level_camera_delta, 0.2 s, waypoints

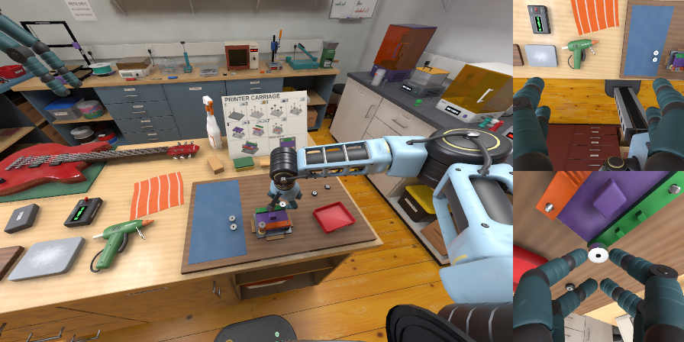R 100 491 349, 16 96 24, -83 0 56, 22, tips 19 -19 131, 19 19 131, -19 9 128, -19 -9 128. L -372 95 282, 0 100 0, 98 0 17, 112, tips 19 66 131, 19 -66 131, -19 -66 131, -19 66 131. Base. Head -10 45. Camera 1447, 0 71 70, 100 0 0

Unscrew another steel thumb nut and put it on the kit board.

R505497493501571499507t500496500i500504500m500511503r500489503 L500500500 B500500500
